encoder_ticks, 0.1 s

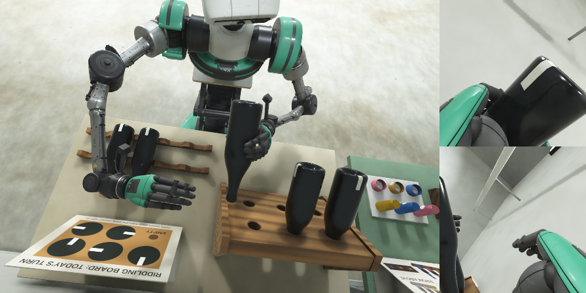R joints 112 34 -118 53 41 73 75, 647 -85 388, 9 93 -37, 7 36 93, 96, tips 15 -11 123, 21 104 125, 4 105 126, -13 105 122, -27 100 104. L joints 24 38 -26 132 107 16 -12, 489 50 403, 44 -88 20, -57 -44 -69, 80, tips 15 -1 124, 20 -100 126, 3 -93 125, -13 -94 121, -28 -94 107. Torso joints 206. Base. Camera 750 -36 950, -40 6 -92, -8 99 10
3319,2430,710,2647,2512,2874,2906,96,15,-11,123,21,104,125,4,105,126,-13,105,122,-27,100,104,2318,2478,1750,3545,3266,2231,1916,80,15,-1,124,20,-100,126,3,-93,125,-13,-94,121,-28,-94,107,206,0,0,2048

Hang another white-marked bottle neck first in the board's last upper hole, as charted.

3320,2434,710,2653,2512,2872,2903,96,15,-11,124,21,104,125,4,105,126,-13,105,122,-28,103,103,2300,2400,1726,3555,3257,2383,1870,66,20,-44,118,20,-83,129,4,-82,124,-12,-90,122,-28,-94,107,206,0,0,2048
